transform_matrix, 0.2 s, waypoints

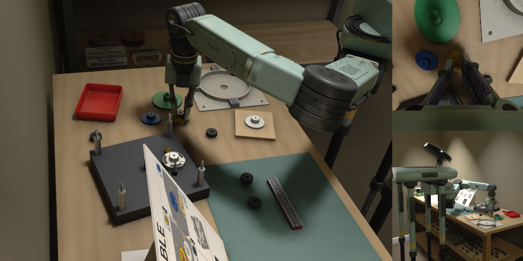R 645 -85 33, 0 0 -100, -97 23 0, 17. Base. Camera 883 787 703, -24 -74 -63, -97 25 7
matrix: -0.234 -0.972 0.000 0.645 -0.972 0.234 0.000 -0.085 0.000 0.000 -1.000 0.033; gripper: 0.017
base: 0.000 0.000 0.000

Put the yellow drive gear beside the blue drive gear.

matrix: -0.234 -0.972 0.001 0.645 -0.972 0.234 -0.002 -0.085 0.001 -0.002 -1.000 0.025; gripper: 0.000
base: 0.000 0.000 0.001
